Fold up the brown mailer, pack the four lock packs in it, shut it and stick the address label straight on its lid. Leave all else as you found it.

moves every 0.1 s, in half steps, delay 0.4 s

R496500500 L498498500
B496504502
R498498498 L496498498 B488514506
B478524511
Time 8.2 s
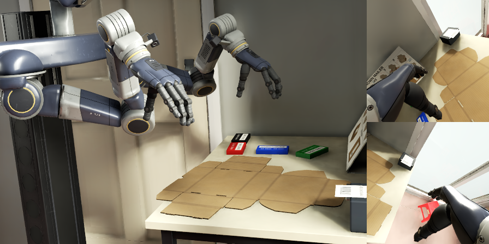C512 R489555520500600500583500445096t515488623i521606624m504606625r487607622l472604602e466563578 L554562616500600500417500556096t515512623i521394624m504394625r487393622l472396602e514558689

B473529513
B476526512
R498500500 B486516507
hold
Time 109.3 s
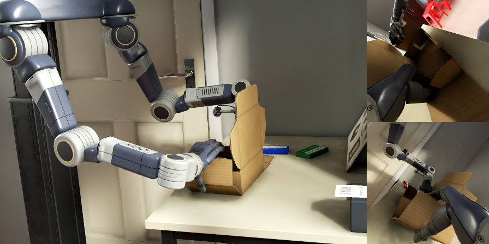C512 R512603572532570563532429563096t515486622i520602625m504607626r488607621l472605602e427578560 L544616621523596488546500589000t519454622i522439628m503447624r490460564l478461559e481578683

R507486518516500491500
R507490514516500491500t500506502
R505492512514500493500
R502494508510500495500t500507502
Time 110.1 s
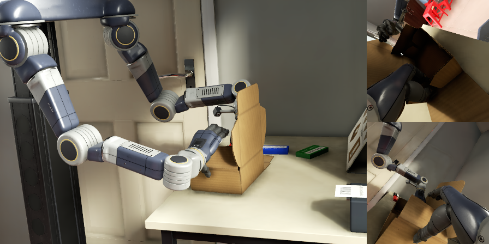C512 R516594578538554575525416549096t515485622i520602625m504607626r488607621l472605602e428578563 L544616621523596488546500589000t519454622i522439628m503447624r490460564l478461559e481578683

R500500504 L496526504
hold
hold
hold
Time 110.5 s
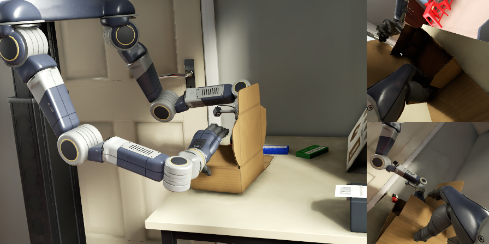C512 R516594579538553576524415547096t515489622i520603625m504607626r488607621l472605602e429578563 L544616621523596488546500589000t519454622i522439628m503447624r490460563l478461559e481578683

Rt500499501
Ri501503499
Ri502503499m501500500r500484502l500495503
Rm502500500r500453491l502471507
Ri502503499r502436463l506442492
Rt500503501r503452445l507440462
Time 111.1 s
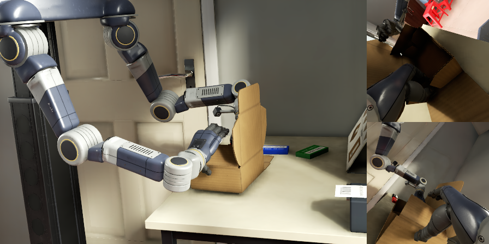C512 R516594579538553576524415547096t515488622i520603625m504607626r488607621l472605602e429578563 L544616621523596488546500589000t519455622i522439628m503447624r490460563l478461559e481578683

Rr502480455l505464453
Rt500504501r501498478l502491468
Rm501500500l499502489
Rt501505502r500500498l501500497
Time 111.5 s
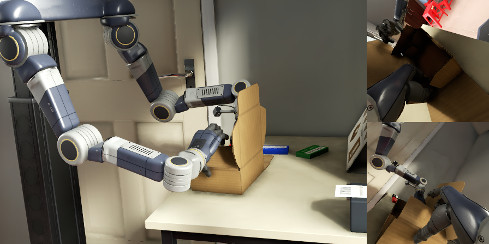C512 R516594579538553576524415547096t515485622i522603625m505607626r488560612l474574609e429578563 L544616621523596488546500589000t519455622i522439628m503447624r490460563l478461559e481578683

Rl501500498
Rt501506502l501500498
Rt500505502i501497501m500497500l500501498
R500506502t500503501i501489501m500489500 L496524506
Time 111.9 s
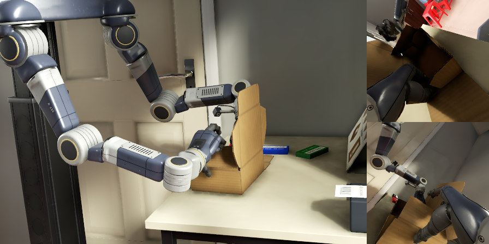C512 R516594579538553576524415547096t515485622i523605625m506607626r490540567l479538563e429578563 L544616621524596488546500589000t519455622i522439628m503447624r490460563l478461559e481578683

R500512498t500502501i501488501m500488500 L496522506
R500512498502500498500m500489500l500500499 L496520504
R498508498i500492499m500489500 L496518504
R498506498502500500500i500491499m500489499 L496516504
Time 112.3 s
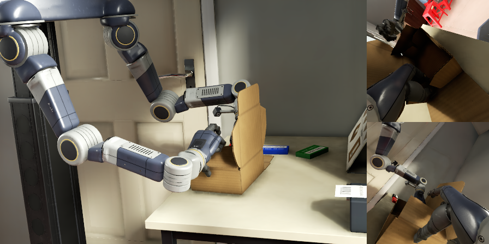C512 R516594579538553576524415547096t515486622i523604625m507606626r490540566l479539561e429578563 L544616621523596488546500589000t519455622i522439628m503447624r490460563l478461559e481578683

R498506498i500490499m500488499 L496514504
R498506498i500488500m500488500
R498504498i500488500m500488500 L498514504
R498504498t500505501i500492500m500492500
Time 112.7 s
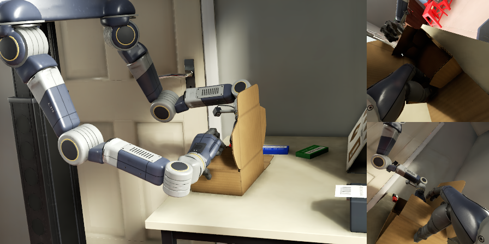C512 R515596578539552576523415547089t515487623i524591626m506592626r490540566l479539560e429578562 L544616621523597488546500589000t518455622i522439628m503447624r490460564l478461560e481578683

R498506500t500514504i499501500m500500499r500500499l500500499
R498506500t500515504i499505500m500503499r500500498
R500506502498500500500t501517503i499500500m500498499l500500498
R500506502496500500500t500512502i500496500m500493499r500501498
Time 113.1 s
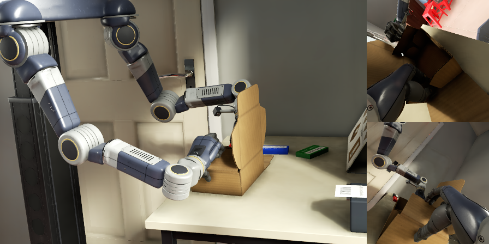C512 R515598577538552576524414546075t515487623i524577625m506577625r490540566l479539560e429577562 L544616621523597488546500589000t518455622i522439628m503447624r490460564l478461560e481578683

R500506502496500502500t500510501
R500506502496500502500t500511501m499491498
R500506504494500502500t500512502i500495499r500500499l501500499
R500508506488500507500t500513502i500495499m499491498
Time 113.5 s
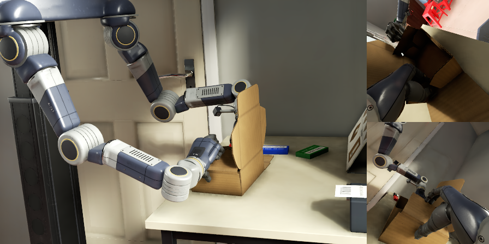C512 R515599576538553576524415547072t515492624i523579625m507581626r490540565l478539559e429577561 L544616621523597488546500589000t518455622i522439628m503447624r490460564l478461560e481578683

R502508508484500509500
R502508508480500509500t500514502i500495499m500491498r500500499l500501499
R502508508479500511500t500515502
R502506508477500513500t501516501i499494499m500491497 L496514504
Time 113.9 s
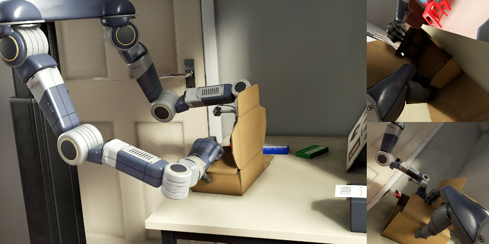C512 R514600576537557573526418551069t515493624i524576626m506579626r490541563l478539557e429577561 L544616621523597488546500589000t518455622i522439628m503447624r490460564l478461560e481578683

R502506508473500513500t501517501m500491497r500500499l500500499
R502506508471500516500t501517501i499494499m500490497
R503506510467500516500t501518501i499493499m500489497
R503508510465500516500t501519501i500492499m500489497r500501499
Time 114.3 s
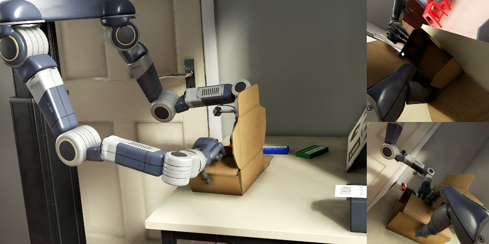C512 R515602576532570563532429563063t514496624i524573625m506576625r490541562l479540556e427578562 L544616621523597488546500589000t519455622i522439628m503447624r490460564l478461560e481578683

R502510508465500518500t501522500i499492499m500490498
R500510504475500513500t501522499i499491498m499489497
Rt501522499i499490498m499488497l500500499
Rt501523499i499488497m499486496r500500499
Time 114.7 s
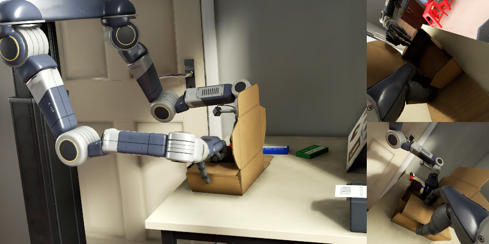C512 R515604577523586545539449577058t515500625i523572625m506575625r490541561l478540555e427578562 L544616621523597488546500589000t518455622i522439628m503447624r490460564l478461560e481578683

hold
Rt502525498i499487497m500484496l501501499
R500504504492500504500
R505502510486500507500t502527498i499486497m499483495r500500499
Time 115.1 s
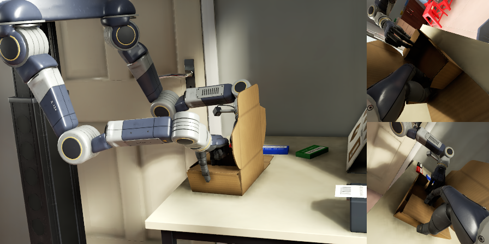C512 R516605578516594530542466584055t515504625i523572625m506576625r490542561l478540555e429578562 L544616621523597488546500589000t518455622i522439628m503447624r490460564l478461560e481578683

R505504516480500509500t501529497
R507506518475500511500t501531497
R507506518475500511500t502532497i499486496m499483495l500500499
R507506516477500511500
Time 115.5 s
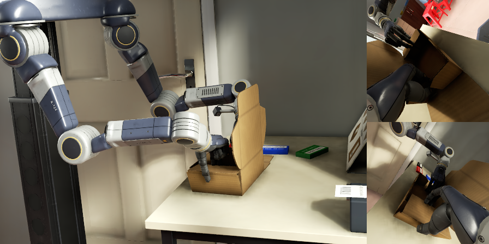C512 R516605578515594529542467585055t515504625i523572625m507575625r490541560l479541554e429578562 L544616621523597488546500589000t518455622i522439628m503447624r490460564l478461560e481578683

R505504514480500509500t503533496i499484496m499482494r499501499
R505504512484500507500t503535496
R503510512484500509500t503537495m499482494
R503518510483500513500t503540495i498485496r500500499
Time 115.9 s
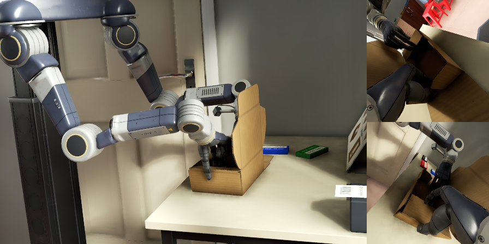C512 R517606581509599515544483588054t514504625i523571625m506575625r490541559l479541553e431576562 L544616621523597488546500589000t518455622i522439628m503447624r490460564l478461560e481578683

R502522506475502515500
R500524502467502520500t503543494i498484496m499482495l500501499e526482495
R498530498461500522500
R496536494459502522500t503547494m499480495r500501499
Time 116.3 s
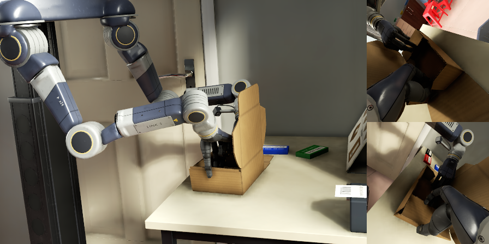C512 R518606582504600504544494589054t515502625i524570625m506573624r490542558l479541553e434575563 L544616621523597488546500589000t518455622i522439628m503448624r490460564l478461560e481578683

R493542488461502522500t503549493i498482495
R491548482467502520500
R489550479475502517500t503553492i498482495m499479494r500500499l500500499
hold
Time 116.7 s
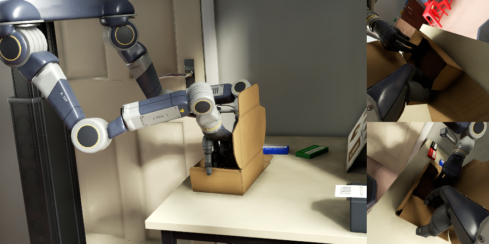C512 R518606583497600491544510589058t515498624i523570624m506574623r490542558l478542552e439572562 L544616621523597488546500589000t518455622i522439628m503448624r490460564l478461560e481578683

hold
Li500501500
hold
R487546475494502508500
